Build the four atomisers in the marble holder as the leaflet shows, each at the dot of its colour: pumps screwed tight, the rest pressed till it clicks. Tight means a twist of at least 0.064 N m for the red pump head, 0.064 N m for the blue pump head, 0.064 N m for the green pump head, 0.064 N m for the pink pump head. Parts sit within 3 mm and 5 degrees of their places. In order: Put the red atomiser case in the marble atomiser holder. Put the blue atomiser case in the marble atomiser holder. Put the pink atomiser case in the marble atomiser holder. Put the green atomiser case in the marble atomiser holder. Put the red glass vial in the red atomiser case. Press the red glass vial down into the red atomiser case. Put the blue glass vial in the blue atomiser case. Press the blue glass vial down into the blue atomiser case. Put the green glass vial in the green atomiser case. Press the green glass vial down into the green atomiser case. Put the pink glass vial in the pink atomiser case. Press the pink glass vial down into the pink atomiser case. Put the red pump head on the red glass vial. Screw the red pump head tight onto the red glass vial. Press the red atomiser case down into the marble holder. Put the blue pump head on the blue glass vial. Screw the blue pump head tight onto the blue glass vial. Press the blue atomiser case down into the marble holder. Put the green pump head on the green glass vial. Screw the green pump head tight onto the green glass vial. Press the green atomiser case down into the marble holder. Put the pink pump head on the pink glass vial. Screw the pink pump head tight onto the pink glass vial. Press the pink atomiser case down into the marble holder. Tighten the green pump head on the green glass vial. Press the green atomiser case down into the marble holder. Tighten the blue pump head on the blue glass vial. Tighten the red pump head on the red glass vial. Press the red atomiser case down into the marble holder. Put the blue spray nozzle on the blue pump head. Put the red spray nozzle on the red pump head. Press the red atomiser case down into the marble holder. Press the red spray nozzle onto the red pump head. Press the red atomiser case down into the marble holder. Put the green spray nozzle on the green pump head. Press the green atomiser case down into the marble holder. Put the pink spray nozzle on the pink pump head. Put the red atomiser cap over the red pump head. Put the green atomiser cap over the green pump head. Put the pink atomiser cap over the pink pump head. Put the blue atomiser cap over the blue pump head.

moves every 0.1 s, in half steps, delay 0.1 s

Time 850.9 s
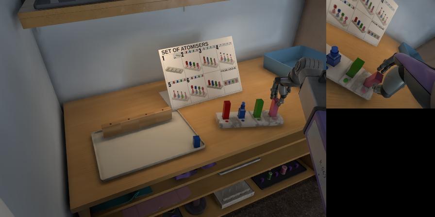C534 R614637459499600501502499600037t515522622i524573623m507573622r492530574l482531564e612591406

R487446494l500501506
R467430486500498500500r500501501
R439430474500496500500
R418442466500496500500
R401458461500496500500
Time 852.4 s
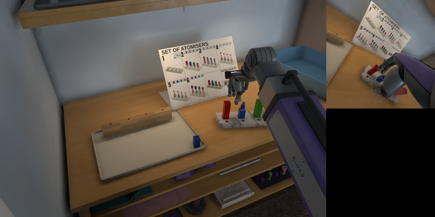C534 R558617435500600501494499600037t515522622i524573623m507573622r491532579l482532570e567575383

R394504456
R396510457500494500500
R400518458499494502500
R418524466
R444528477
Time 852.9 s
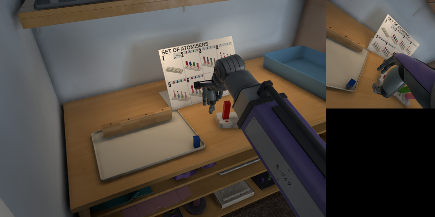C534 R533619424500600500490500599037t515522622i524573623m507573622r491532579l482532570e548577374

R469524487499498502500
hold
hold
R502500501
hold
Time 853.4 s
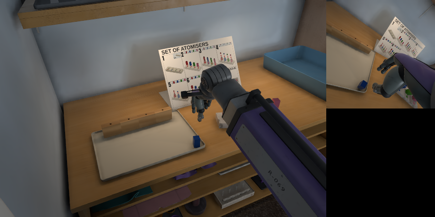C534 R525624421500600500488500599037t515522622i524573623m507573622r491532579l482532570e542581371

hold
hold
hold
R504498501
hold
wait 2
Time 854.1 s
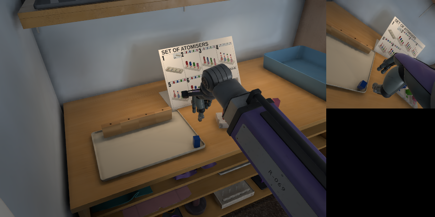C534 R525624421499600500488500599037t515522622i524573623m507573622r491532579l482532570e542581372

R501500498
R501508498e500510500
R502524499e500526500
R502540501e500540500
R502552501e500552500
R500556500e498556499
R500552500e498552499
